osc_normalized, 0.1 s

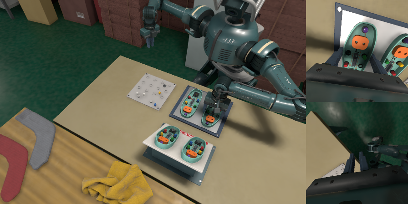R 320 -338 117, -1 0 -100, -100 -2 1, 15. L 335 226 33, -1 -1 -100, 42 -91 0, 79. Base. Camera 948 561 897, -37 -52 -77, -81 59 -1

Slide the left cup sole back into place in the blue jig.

[0.000, 0.000, 0.000, 0.000, 0.000, 0.000, 0.73, 0.000, -0.001, -0.003, 0.005, -0.004, 0.000, -0.67, 0.000, 0.000, 0.000]
